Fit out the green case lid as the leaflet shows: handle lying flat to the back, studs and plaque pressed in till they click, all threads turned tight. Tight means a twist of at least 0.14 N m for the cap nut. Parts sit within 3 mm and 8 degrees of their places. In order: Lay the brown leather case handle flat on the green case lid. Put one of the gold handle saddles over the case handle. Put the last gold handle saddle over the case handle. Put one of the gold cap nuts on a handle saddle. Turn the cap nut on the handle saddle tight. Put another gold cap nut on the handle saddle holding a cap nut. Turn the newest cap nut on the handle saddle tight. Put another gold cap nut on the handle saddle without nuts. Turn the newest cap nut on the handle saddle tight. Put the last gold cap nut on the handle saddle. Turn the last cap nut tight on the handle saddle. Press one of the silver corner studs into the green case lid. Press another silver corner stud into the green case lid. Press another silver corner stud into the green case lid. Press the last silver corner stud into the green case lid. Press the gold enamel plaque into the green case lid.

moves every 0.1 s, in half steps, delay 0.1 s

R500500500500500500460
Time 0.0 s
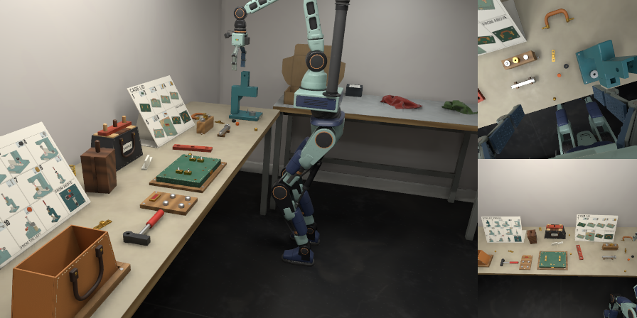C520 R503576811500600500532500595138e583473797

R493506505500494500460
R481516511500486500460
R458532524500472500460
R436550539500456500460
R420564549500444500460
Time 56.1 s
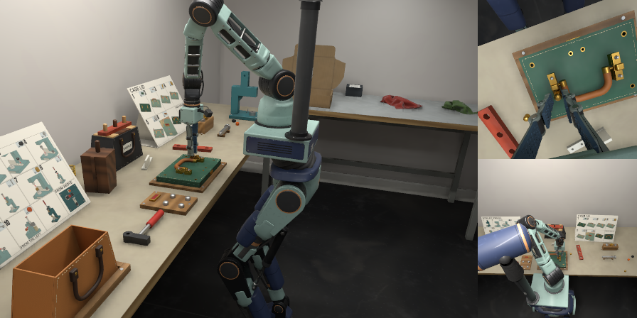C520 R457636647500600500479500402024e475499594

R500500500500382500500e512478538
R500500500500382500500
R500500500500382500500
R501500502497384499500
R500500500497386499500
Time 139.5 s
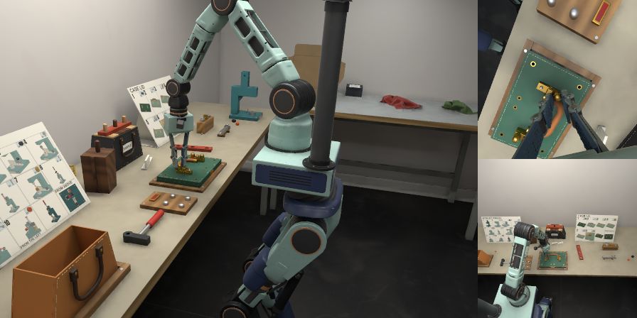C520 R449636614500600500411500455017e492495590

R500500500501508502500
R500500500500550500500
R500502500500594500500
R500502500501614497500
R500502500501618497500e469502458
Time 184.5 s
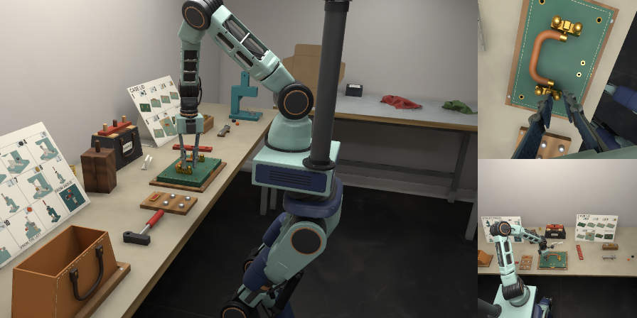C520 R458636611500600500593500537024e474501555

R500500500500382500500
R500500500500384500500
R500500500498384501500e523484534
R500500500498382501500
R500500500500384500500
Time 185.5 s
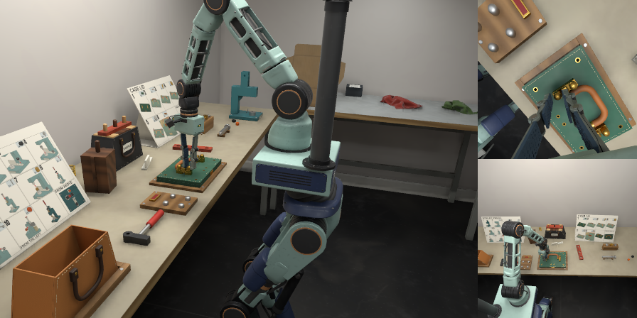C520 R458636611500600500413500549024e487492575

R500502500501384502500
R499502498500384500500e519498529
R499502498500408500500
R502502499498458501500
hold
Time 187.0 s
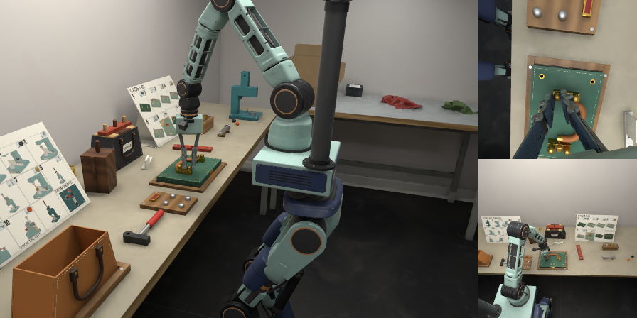C520 R458636611499600499400499500016e492491582

R502504499501620497500
R502506499499620498500e470510460
R502506499500622500500
R502506499501620497500
R502506499501620497500
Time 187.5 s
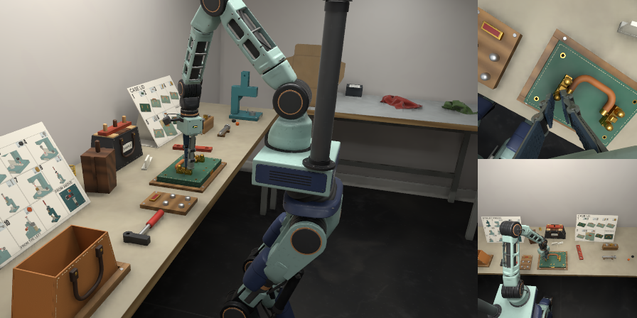C520 R458636611499600500458500591016e485493572

R502506499501620497500e469518458
R502506499499618498500
R502506499499620498500e469524458
R501508497501618497500
R501508497501620497500
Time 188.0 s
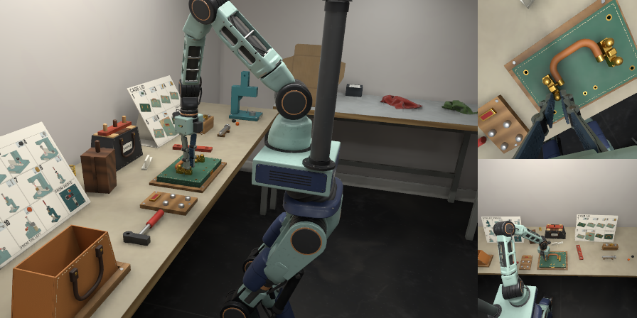C520 R458636611499600499563501577016e478497562

R501508497502618499500e472528459
R501508497500620500500e470532460
R501508497499618498500
R501508497499618498500
R501508497501620497500
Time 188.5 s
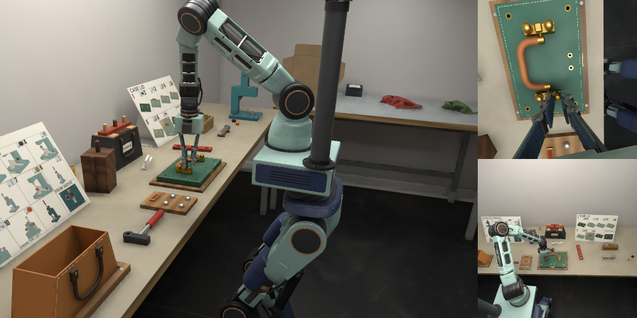C520 R458636611499600500597501477016e471504551

R501508497499620498500e475538462
R501508497499618498500e477540466
R499508498499620498500e478538470
R499508498499620498500e479538472
R499508498502618499500e483536472
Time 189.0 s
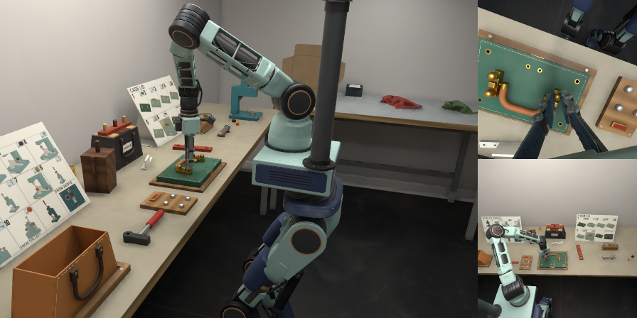C520 R458636610500600500521500402016e466512542

R499508498502618499500e486532475
R499508498500618500500e485534478
R499508498500620500500e486536480
R499508498499610498500e487532483
R499506498499568498500
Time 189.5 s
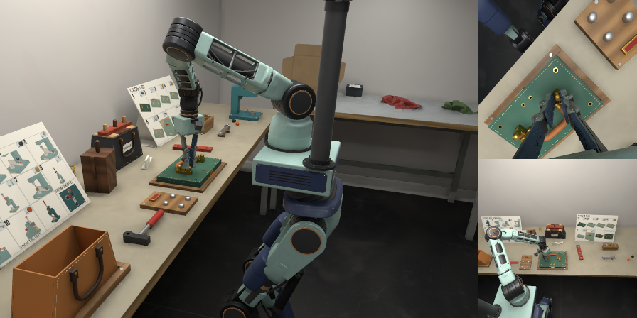C520 R458636610499600500422500438015e463520536

R499504498500526500510
R500502500500506500508
hold
hold
R499502498500492500500
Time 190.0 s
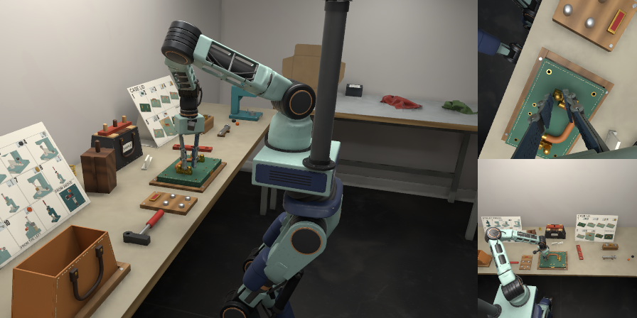C520 R458636610500600500410500455025e462522534

R497502499500452500500
R497500499500410500500e507480512
R500500500500390500500
R500500500500388500500
R500500500500388500500e511474519
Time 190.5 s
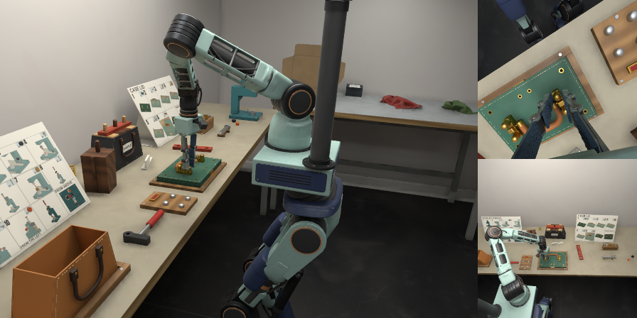C520 R458636610500600500458500409024e463518537

R498500501500388500500
R499500498500388500500
R497500497498388501500e515472524
R499500496498388501500
R501500497500388500500
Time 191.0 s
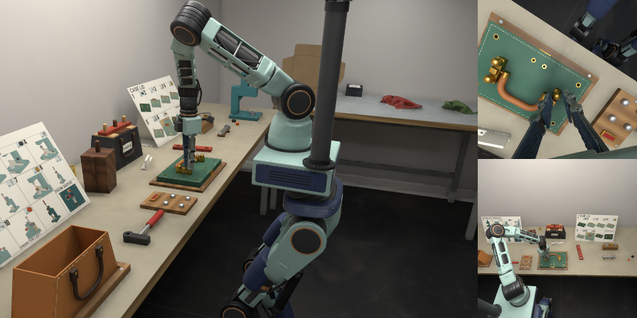C520 R458636610500600500559500419024e467510543

R502500499500388500500e519472527
R502500499500388500500
R501500497500388500500
R504500499500388500500
R504500500500388500500e519478533
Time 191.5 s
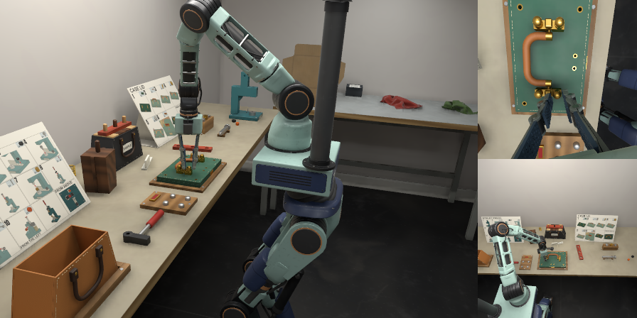C520 R458636610500600500599500514024e473502552

R504500500498390501500
R503500501499390498500
R503500503500388500500
R501500502498390501500
R503500503500396500500e519488533
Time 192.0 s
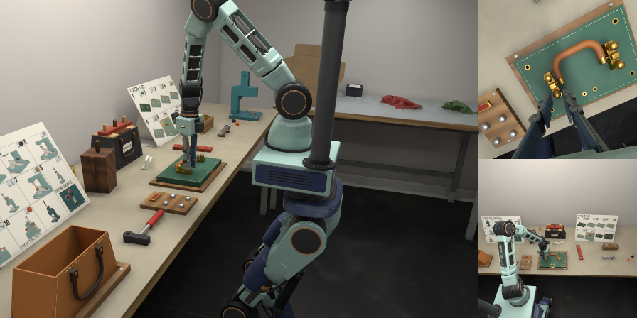C520 R459636610500600500536500593024e479496562

R501500502500436500500
R500500500500478500500
hold
hold
R500506500500504500500
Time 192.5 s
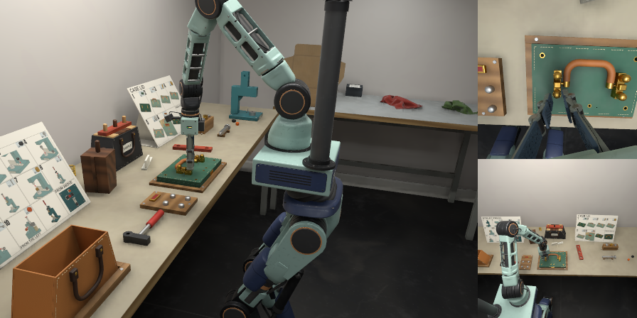C520 R459636611500600500497500600024e482494567

R500510500500508500500
R498508501
R498502501500502500476
R500500500
hold
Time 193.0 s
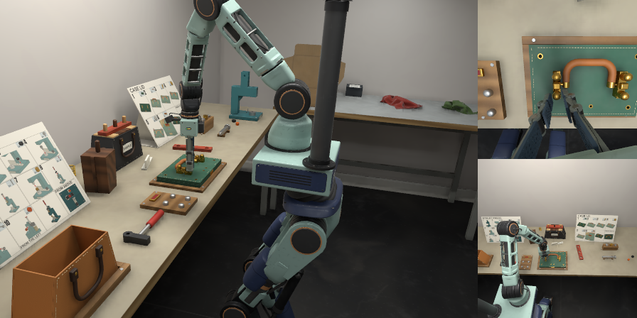C520 R459638611500600500500500600021e481495567

hold
hold
hold
R500500500500504500500
R499500498500520500500
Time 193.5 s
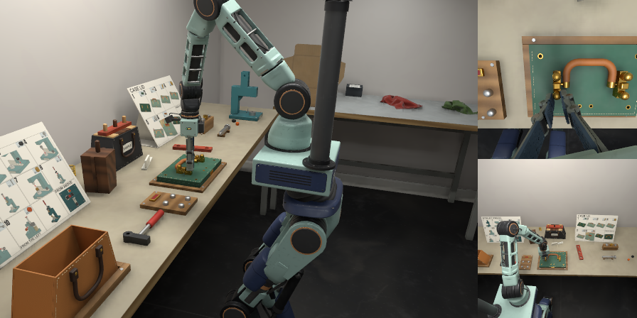C520 R459638611500600500501500600016e481495567

R499500498500538500500
R499500498500546500500
R499500498500544500500
R499500498500530500500
hold
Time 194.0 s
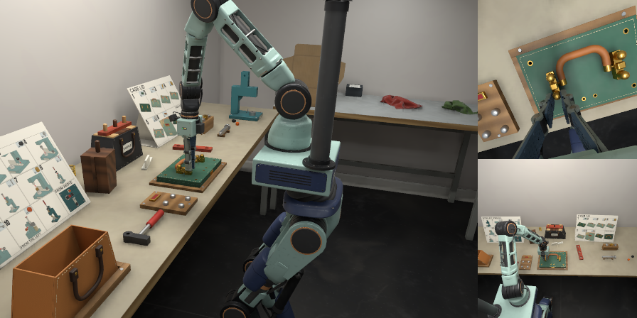C520 R459638610500600500534500594016e479496564

hold
R502500499500518500500
R501500497500534500500
R499500498500540500500e489510481
R499500498500536500500
